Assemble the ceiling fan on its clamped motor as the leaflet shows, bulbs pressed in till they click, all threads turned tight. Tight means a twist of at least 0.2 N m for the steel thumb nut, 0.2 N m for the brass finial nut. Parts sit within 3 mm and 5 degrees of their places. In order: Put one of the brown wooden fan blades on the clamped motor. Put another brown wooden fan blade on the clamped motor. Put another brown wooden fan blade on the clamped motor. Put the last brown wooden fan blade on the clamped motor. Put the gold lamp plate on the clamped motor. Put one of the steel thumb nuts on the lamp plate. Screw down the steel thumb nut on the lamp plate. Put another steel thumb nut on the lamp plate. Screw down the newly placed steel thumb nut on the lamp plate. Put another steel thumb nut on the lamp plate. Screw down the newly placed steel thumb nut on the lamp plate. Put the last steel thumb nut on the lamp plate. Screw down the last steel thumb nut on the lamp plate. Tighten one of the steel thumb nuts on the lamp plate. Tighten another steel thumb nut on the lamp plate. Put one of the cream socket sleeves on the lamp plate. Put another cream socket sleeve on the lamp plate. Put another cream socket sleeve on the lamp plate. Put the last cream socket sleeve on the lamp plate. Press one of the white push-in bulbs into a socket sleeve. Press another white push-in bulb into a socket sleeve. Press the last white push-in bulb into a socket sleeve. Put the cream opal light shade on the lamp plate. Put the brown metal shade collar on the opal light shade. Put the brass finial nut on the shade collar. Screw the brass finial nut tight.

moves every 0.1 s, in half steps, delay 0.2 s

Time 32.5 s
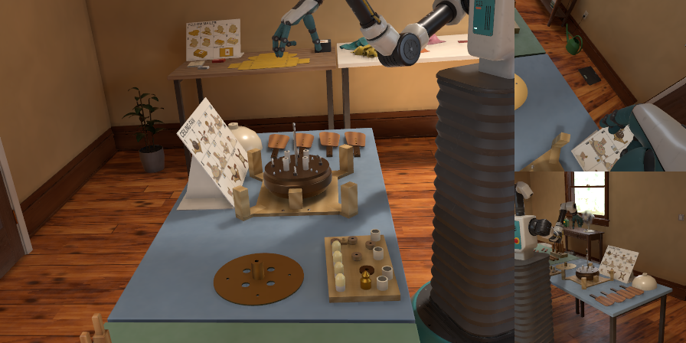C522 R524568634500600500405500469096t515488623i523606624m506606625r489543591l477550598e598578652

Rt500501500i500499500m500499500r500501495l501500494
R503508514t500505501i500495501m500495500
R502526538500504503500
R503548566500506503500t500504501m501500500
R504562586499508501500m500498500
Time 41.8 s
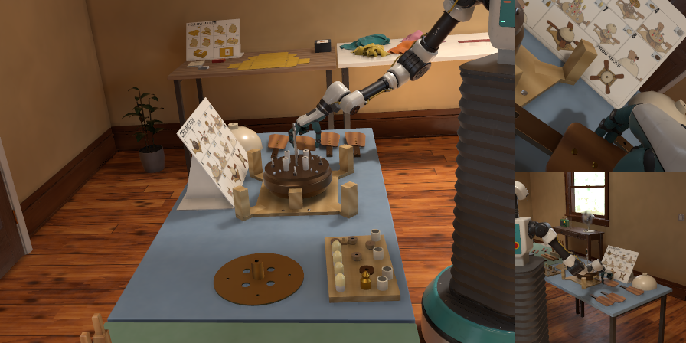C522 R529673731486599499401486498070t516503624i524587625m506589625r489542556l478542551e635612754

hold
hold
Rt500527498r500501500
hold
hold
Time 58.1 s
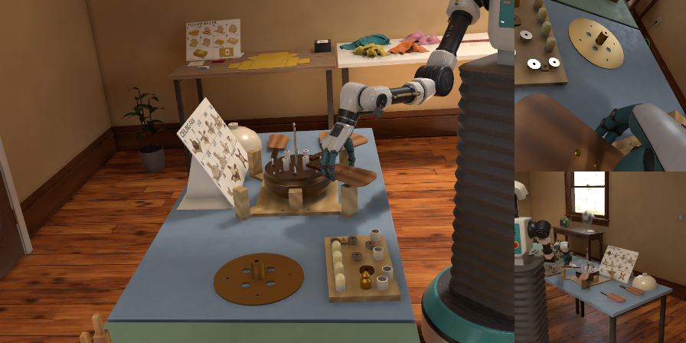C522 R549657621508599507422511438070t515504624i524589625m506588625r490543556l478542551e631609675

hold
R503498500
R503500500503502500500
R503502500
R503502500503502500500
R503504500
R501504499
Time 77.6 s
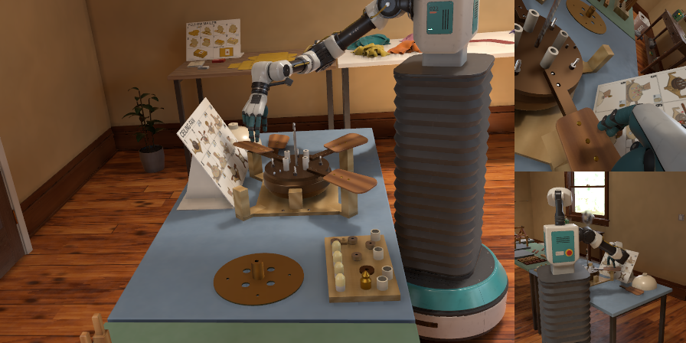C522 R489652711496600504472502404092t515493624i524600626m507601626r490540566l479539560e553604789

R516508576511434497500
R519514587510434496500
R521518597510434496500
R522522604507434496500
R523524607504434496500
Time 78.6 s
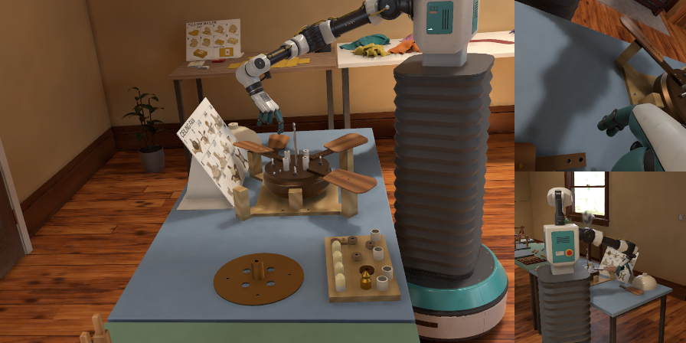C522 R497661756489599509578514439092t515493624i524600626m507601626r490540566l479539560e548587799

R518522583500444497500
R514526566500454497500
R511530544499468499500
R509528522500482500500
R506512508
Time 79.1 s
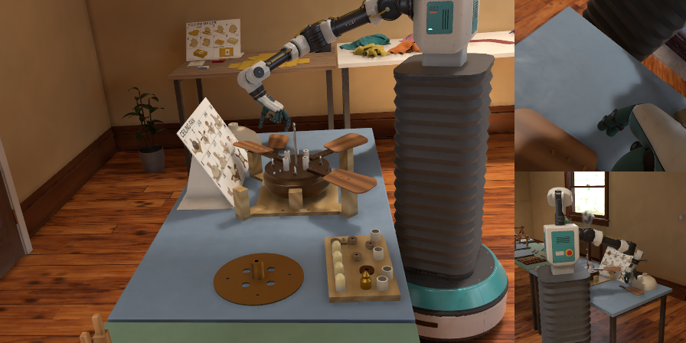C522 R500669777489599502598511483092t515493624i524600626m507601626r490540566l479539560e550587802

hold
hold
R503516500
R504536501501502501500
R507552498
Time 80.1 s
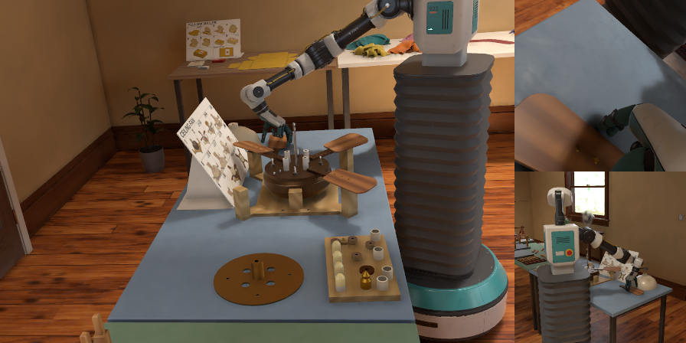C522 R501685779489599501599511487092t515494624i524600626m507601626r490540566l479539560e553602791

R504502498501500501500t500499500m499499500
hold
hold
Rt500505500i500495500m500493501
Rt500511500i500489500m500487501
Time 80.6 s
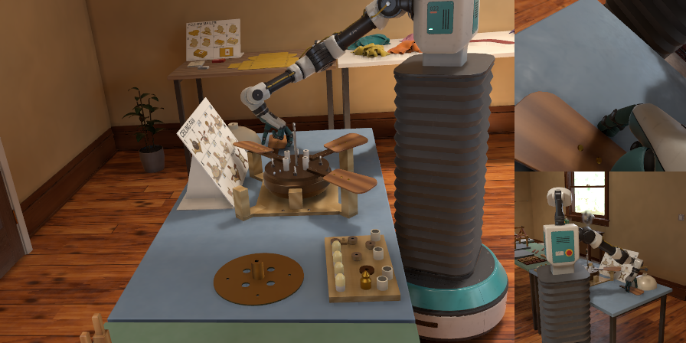C522 R501686779490599501599510487092t515494625i524600626m506600625r490540566l479539560e553604787

Ri500489500m500487501
Rt500509500i500503500m500487501
Rt500497500m500488501
Rt500504500i500497500m500498500r500500499
Rt500515500i500488500m500494499r500500497l500500498
Rt501527499i499484500m500492499
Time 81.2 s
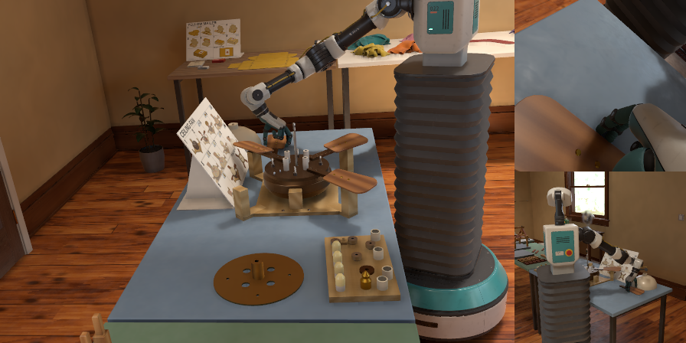C522 R502687779490599501599510487076t515502625i524596626m507590625r490540566l479539560e553604787

R503498500t501527498i499489500m500489499r500500497l501500497
R503490500t501526498i499488500m500487499r500500497
R503482500r500500497l501501497
R503472500m499486498r500500497
R504468498r500500497l500500498
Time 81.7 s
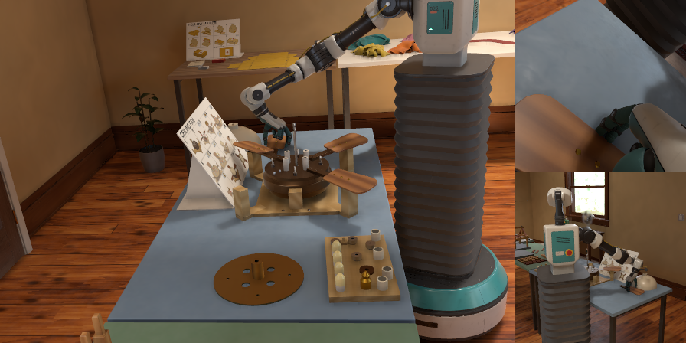C522 R501686779490599502599510487070t515505625i523591626m507590625r490540563l479539557e553604788

R504474498l500500498
Rr500501497l500500498
hold
hold
Rr499501498l500501499
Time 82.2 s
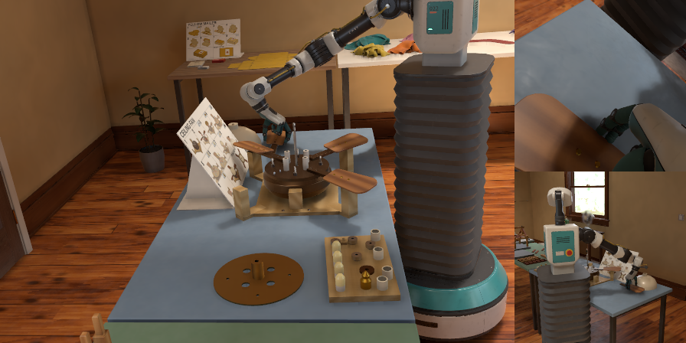C522 R501682779489599502599511487070t515505625i523590626m506589625r490540559l479540553e553601794

R506494500
R507494498
Rr500502499l500501499
hold
hold
R503464494500504500500
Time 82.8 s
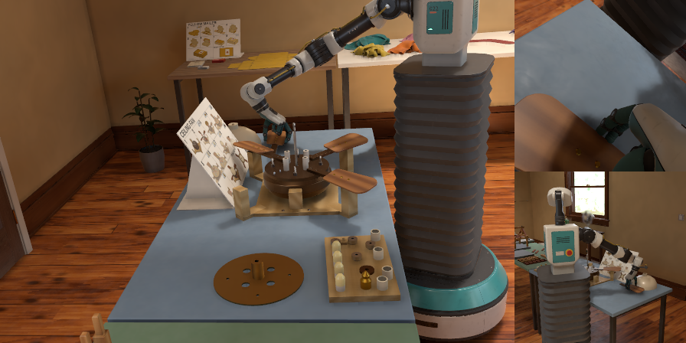C522 R502682779489599502599511487070t515505625i523590626m506589625r490543556l478541551e553600794

R501434484500508500500
R498408462500518500500
R498400438500530497500
R494398417500540497500
R492404404501548496500
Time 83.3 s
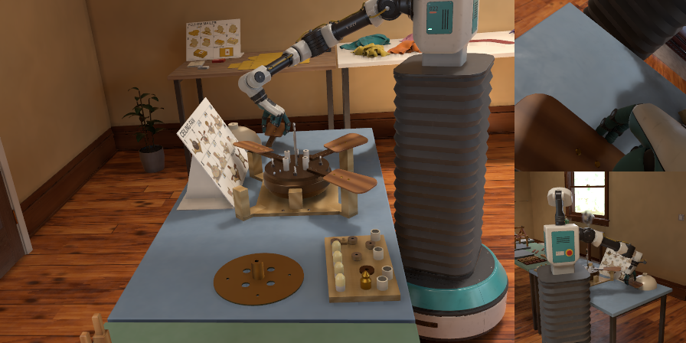C522 R501669773489599503597511478070t515505625i523590626m506589625r490543556l478541551e551592800

R489410396498554496500
R487418394498556496500
R486424393497560497500
R486428387497564497500t499525498m501487498
R484434389497566497500
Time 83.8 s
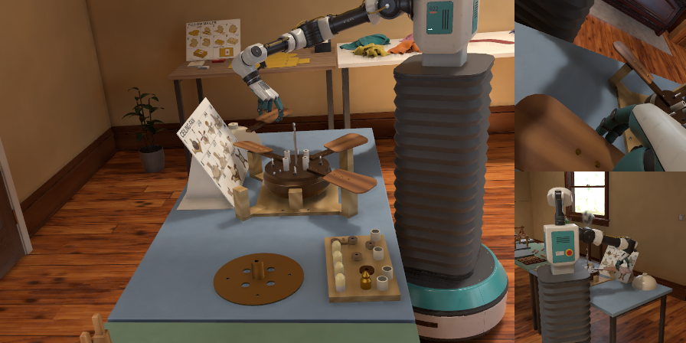C522 R497647748495600507578508438070t515505625i523590626m506589625r490543556l478541551e546583798

R483442390496566499500
R482446394496566499500
R482452400497566500500
R482458406497566503500t502525498
R481464410497568503500
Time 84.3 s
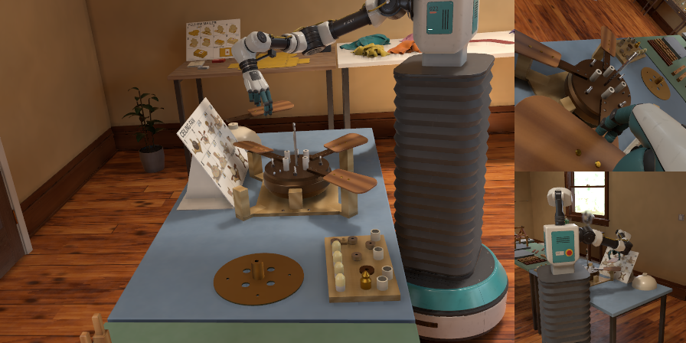C522 R492632720502600506530505405070t514505625i524590626m507590625r490543556l478541551e545587789

R479468417499568504500
R480472426499566504500
R478478433500566506500
R479482438502566504500
R480486448502566504500
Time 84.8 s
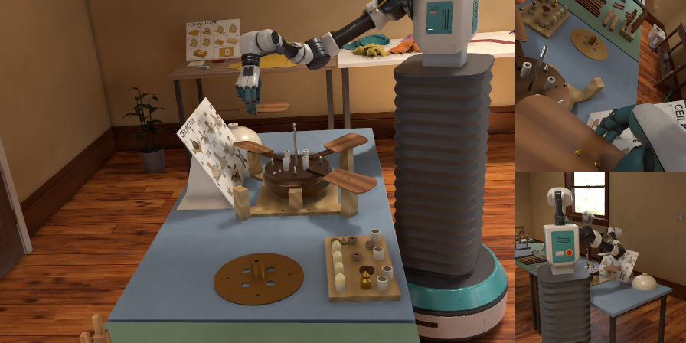C522 R486624699503600503472504404070t514505625i524590626m507590625r490543556l478541551e547598774

R479488458504566504500t503525498m499486498
R479494472504566504500
R481496482506566503500
R483500500506566503500
R483502517504566501500
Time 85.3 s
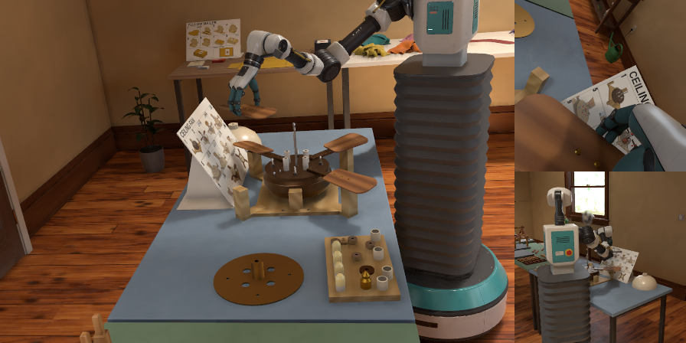C522 R480622688503600503423504437070t516505625i523590626m506589625r490543556l478541551e553605750

R486506547506566500500
R491504574504566498500
R496506603503562497500
R499504623501556496500
R503502633500548497500
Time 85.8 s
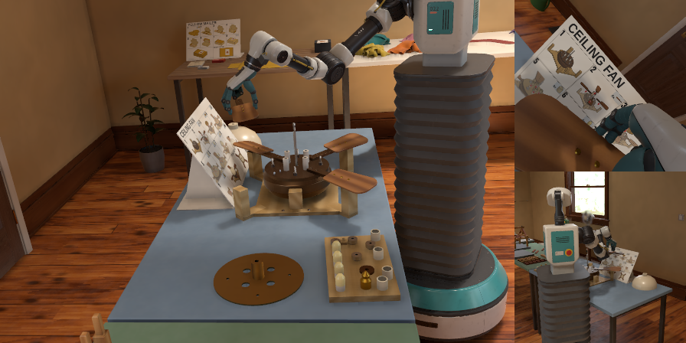C522 R476624698506600504401507491070t516505625i523590626m506589625r490543556l478541551e556606743

R505500634498542496500t500525498
R508498629497540497500
R507494617497540497500
R508492604499544499500
R505488593499550499500
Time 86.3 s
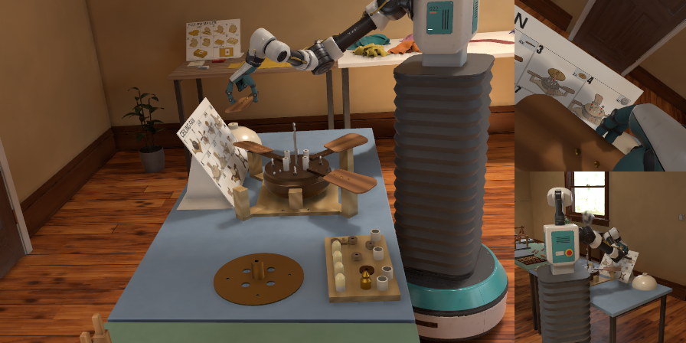C522 R477625731509600498406509532070t516505625i523590626m506589625r490543556l478541551e550604775

R500486566499550499500
R497484535499546499500
R499490510500532497500
hold
hold
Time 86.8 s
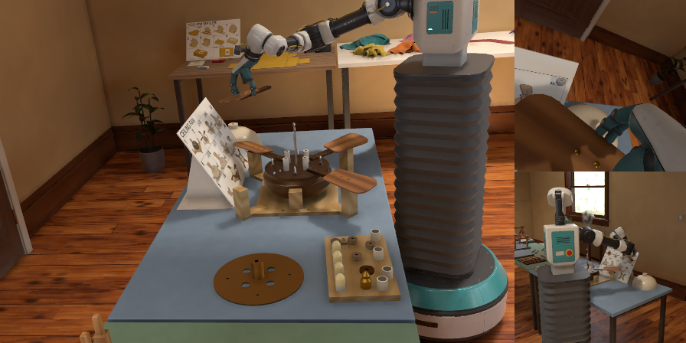C522 R476623748508599493426511567070t515505625i523590626m506589625r490543556l478541551e546587795

R504496501500500500500
hold
Rt499525498
B501501500
B505503499
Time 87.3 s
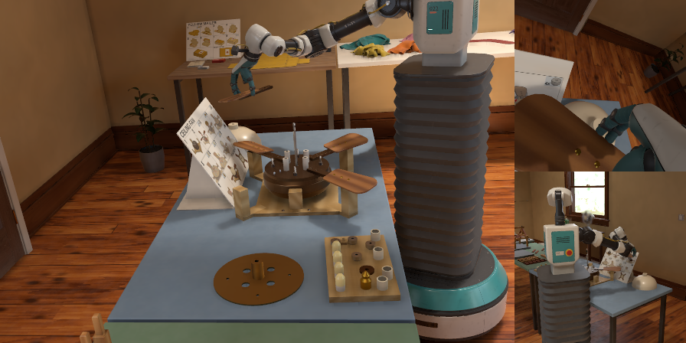C522 R476623748509599493428511569070t515505625i523590626m506589625r490543556l478541551e547591791

B510506498
B516510498
B521514497
B527517496
B531519495
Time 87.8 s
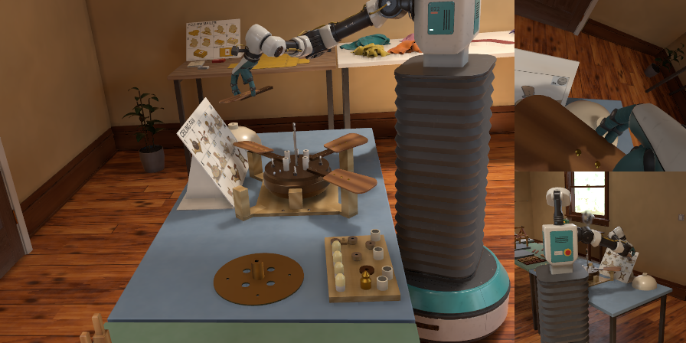C522 R477623744509599493429511569070t514505625i523590626m506589625r490543556l478541551e547591787

B535522495
B539525494
Rt502525498 B543527493
B546529493
B549531493
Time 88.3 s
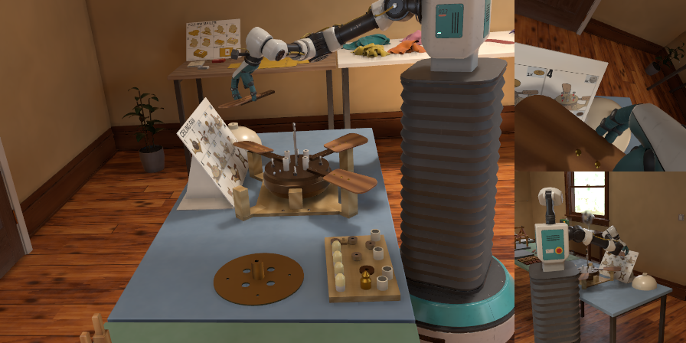C522 R478623726509599493430511571070t514505625i523590626m506589625r490543556l478541551e549591769

B552533492
B554533492
B555534492
B555534492
R501496501 B557535491
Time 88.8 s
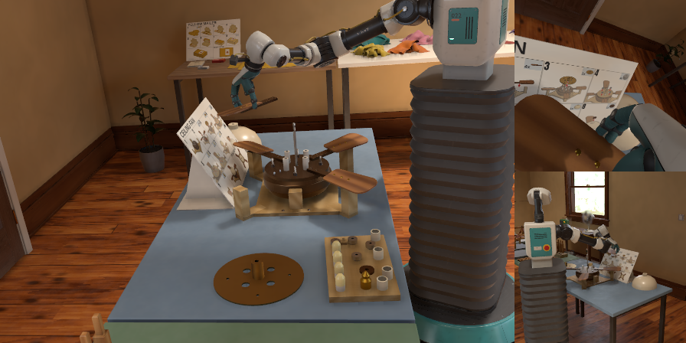C522 R479623700508599493432511572070t515505625i523590626m506589625r490543556l478541551e551591742

B556535491
B555535492
B554534492
B553533492
B550531492
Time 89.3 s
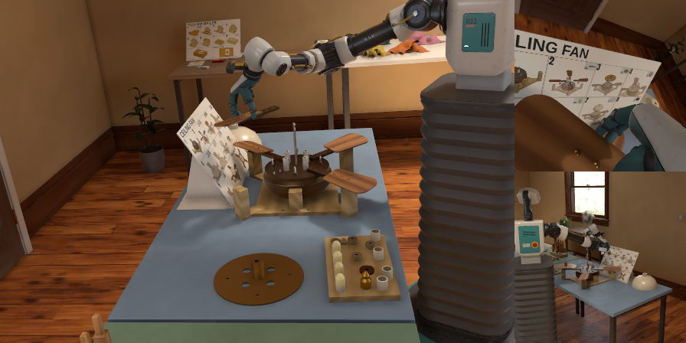C522 R479623671508599493434511575070t515505625i523590626m506589625r490543556l478541551e553591711

B548530493
B544528493
B540525494
B536523495
B533520495
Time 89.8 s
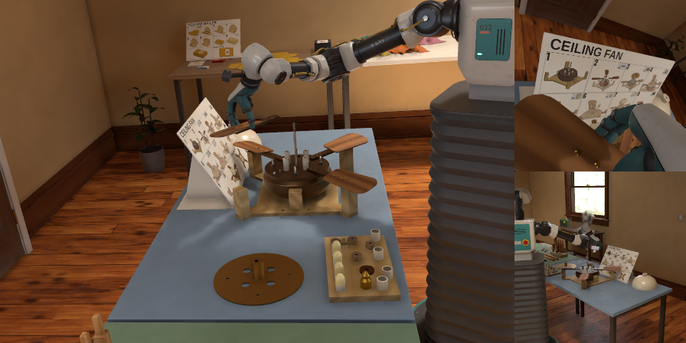C522 R479623646508599492436511576070t515505625i523590626m506589625r490543556l478541551e553591684

B528518495
B523514496
B518512498
B513508498
B507504499
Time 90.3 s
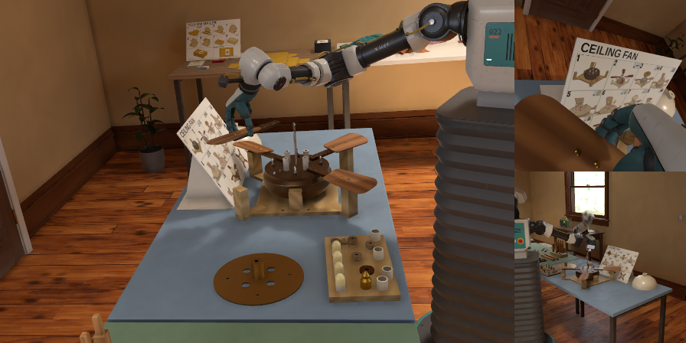C522 R478623631508599492438511577070t515505625i523590626m506589625r490543556l478541551e553591667

hold
hold
hold
hold
hold
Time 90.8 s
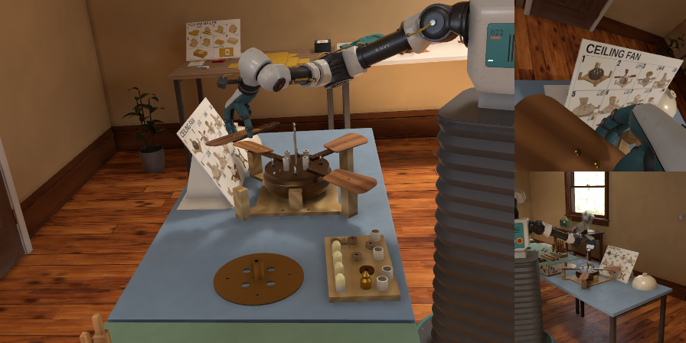C522 R478623629508599492438511577070t515505625i523590626m506589625r490543556l478541551e553591663

hold
hold
hold
R504524501
R506554500
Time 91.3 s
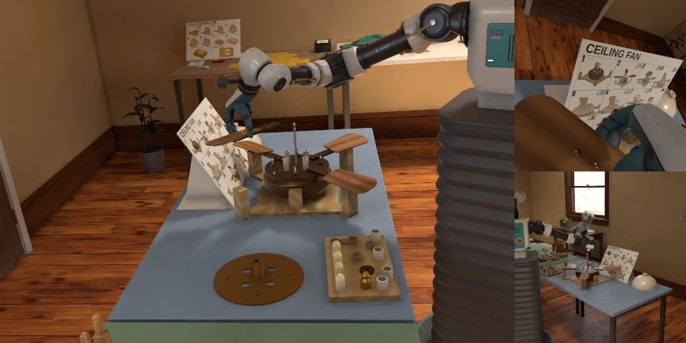C522 R478623629508599492438511577070t515505625i523590626m506589625r490543556l478541551e553591663

R506584500500502500500
R504594498499502501500
R504600498499502501500
R504588498
R504572498
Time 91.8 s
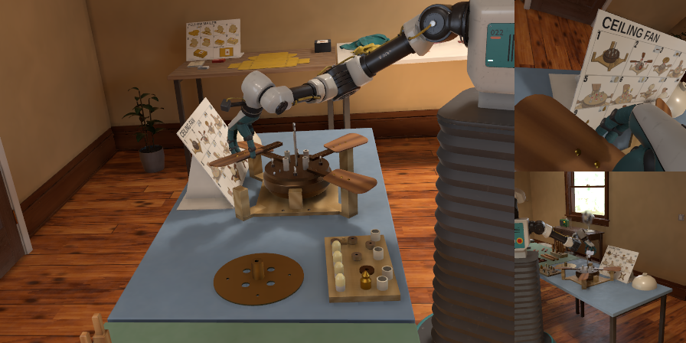C522 R478642629508599491438512578070t515505625i523590626m506589625r490543556l478541551e557600660

R504552498
R503528500
hold
R503496500
hold
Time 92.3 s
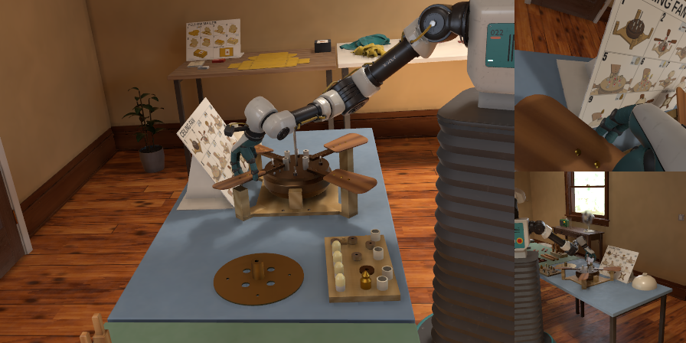C522 R479657629507599491439511578070t515505625i523590626m506589625r490543556l478541551e562609655

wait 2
R501496501
R501500501
R501504501
R503506500
R503506500
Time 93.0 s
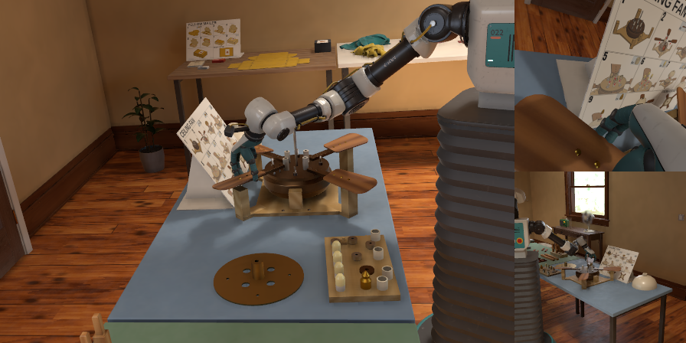C522 R479658629507599491439511578070t515505625i523590626m506589625r490543556l478541551e562610655

R501506499
R501506499
R504504498
R504504498500502500500
R503502500
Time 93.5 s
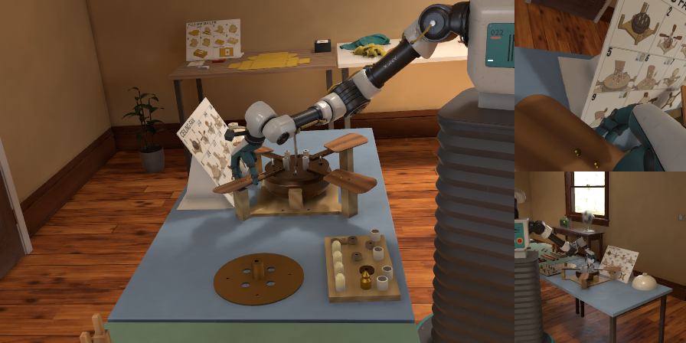C522 R478661629507599491439511578070t515505625i523590626m506589625r490543556l478541551e563611654

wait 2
Rt501519499i499491500m500490499
Rt500506500i500497500m500497500
Rt500499500i500501500m500501500
Rt500497500i500503500m500503500
Rt500496500i500505500m500505500
Rt500490500i500509500m500511500r500498504l500499504
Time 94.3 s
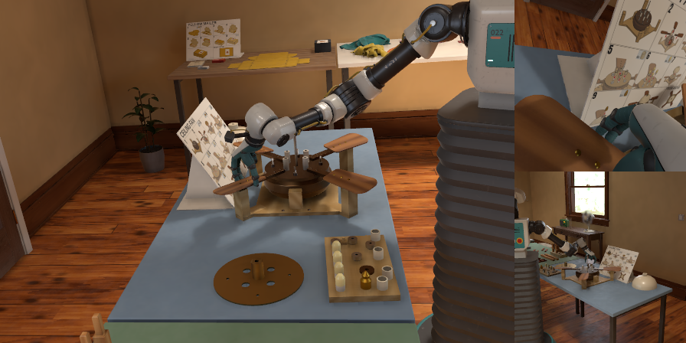C522 R478662629507599491439511579073t514503624i524591625m506590625r490543556l478541551e563612653

Rt500492500i500507500m500508500r500499503l500499503
Rr500498507l501498506
R503492500t501500500r500499504l500500503
R503468500r500500504l500500503
R504444493500498500500r500500502l500500502
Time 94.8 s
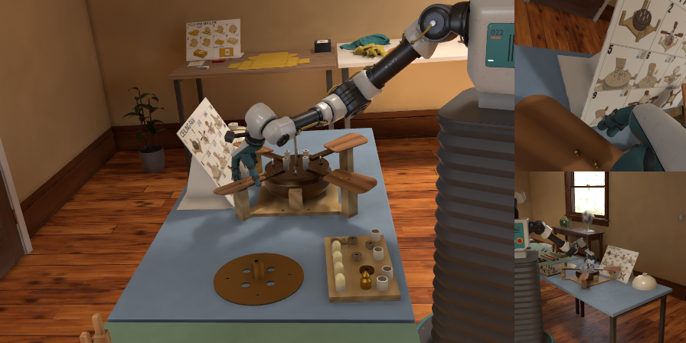C522 R479662629507599491439511579092t514493624i524600625m506600625r490541561l478540556e563612653

R506440456496488504500r500500502
R511456416493476510500r500500502
R514474386490466513500r500500502l501500501
R512488377489462514500r500499501
R512500374488460516500r500499501
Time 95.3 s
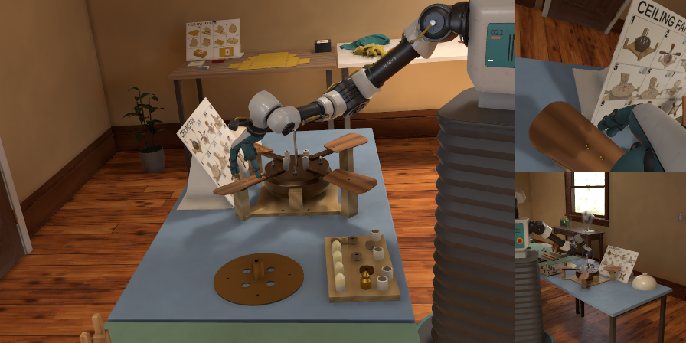C522 R480651618504599489430511571092t515494625i524600625m506600625r490541565l478540558e562610653

R512506374485458516500l500499501
R511512375483452515500
R511516378482450513500
R512524379480450512500
R512526379479450510500
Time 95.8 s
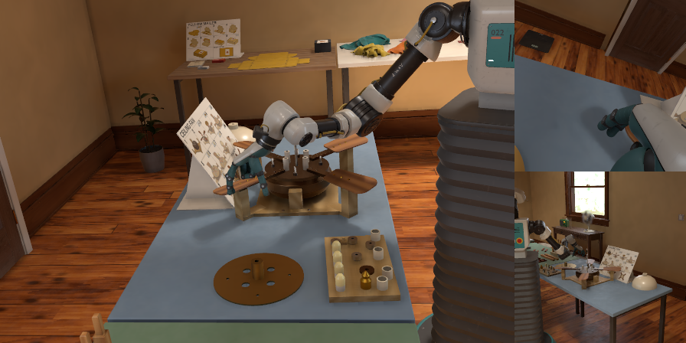C522 R482652585498597477407507537092t515493625i524600625m506600625r490540566l478539560e568621637

R511528384479450508500
R511530387478452506500
R510528396479456505500
R510528411483462503500
R507528438487474502500
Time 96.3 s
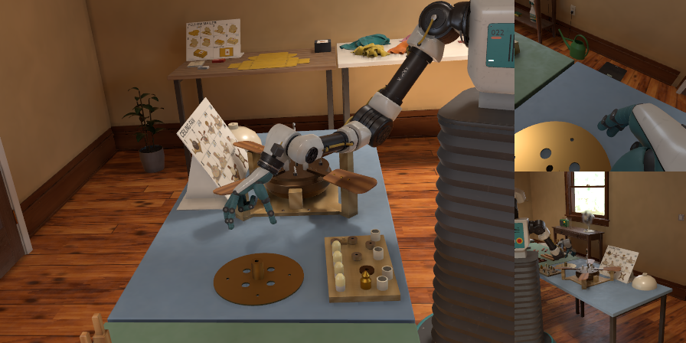C522 R484660553505592460400503493092t515493625i524600625m506600625r490540566l478539560e572624622

R506530462492484500500
R504518487
R504506498
R503498503499500501500
hold
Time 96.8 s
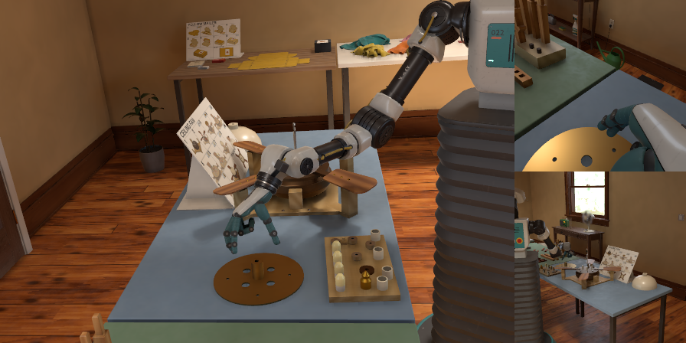C522 R485667540512588455403501475092t515493625i524600625m506600625r490540566l478539560e572622612

hold
hold
hold
R501496501
R500496503
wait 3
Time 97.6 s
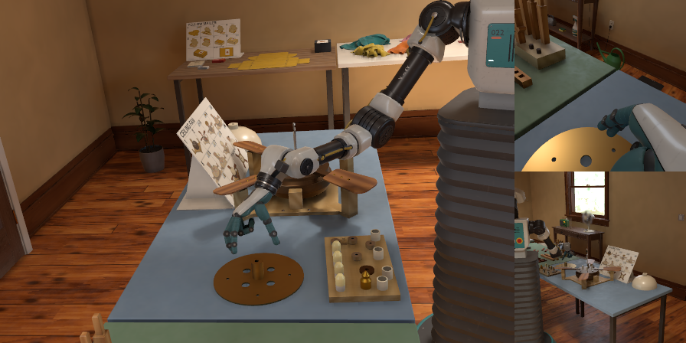C522 R485667541512588455403500475092t515493625i524600625m506600625r490540566l478539560e572622613

R506516500t500511500i500488500m500488500
R506536500
R506548500t500510499i500490499m500488500
R503546500t500509499i500490499m500488500
R503540500t500511500i500490500m500490500
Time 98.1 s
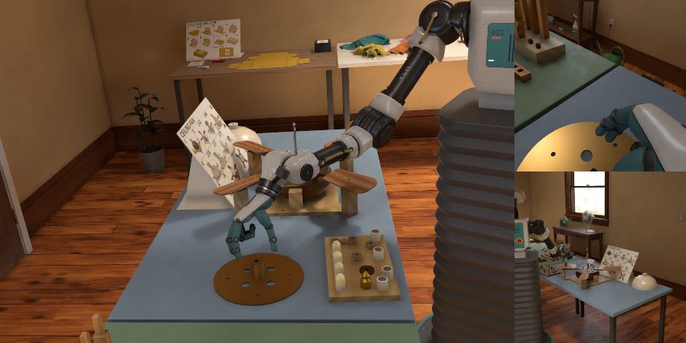C522 R486672541512588455403500475071t515503625i523589626m506590625r490540566l478539560e572622612

R504528501t500506500i500496500m500497500l500500499
R504514501t500503500i500496500m500497500l501500500
Ri500499500m500499500
Rt500510499i500494500m500493499r500500498l500501499
R503494500t500502500i500499500m500499500r500501500l500501500
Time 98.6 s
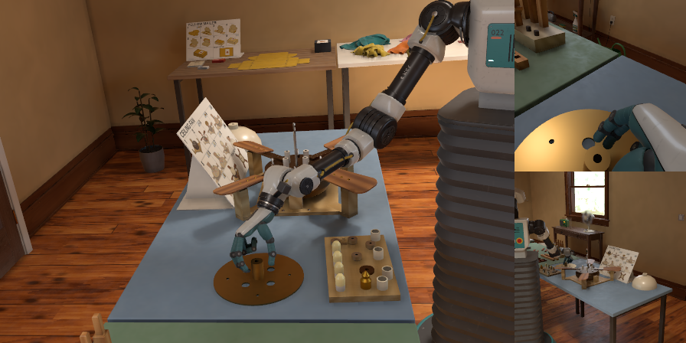C522 R486681541512588455403500475052t515513624i523580625m506580625r490540566l479539559e572621609

Rt500508500i500496500m500496500r500500499l500500499
Rt500497500i500502500m500502500r500500501l500500501
Rm500502500
R503494500
hold
hold
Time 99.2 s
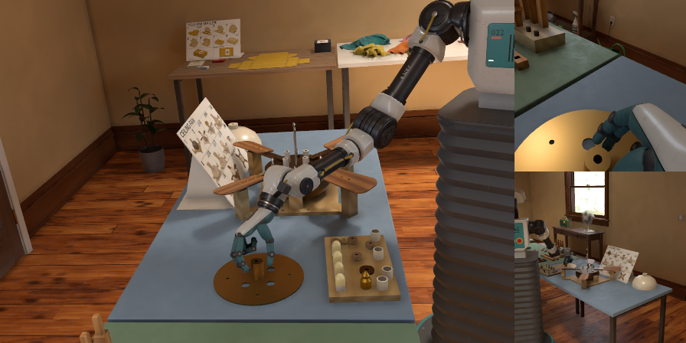C522 R486681541512588455403500475047t515516624i523578625m506578625r490540566l478539560e572621608

R503496500
hold
Rt500512500i500488500m500489500
hold
Rt500511500i500488500m500488500
Rt500509500i500490500m500489500
Rt500505500i500496500m500501500
Rt501511497i499495498m499494497r500500499l501500499
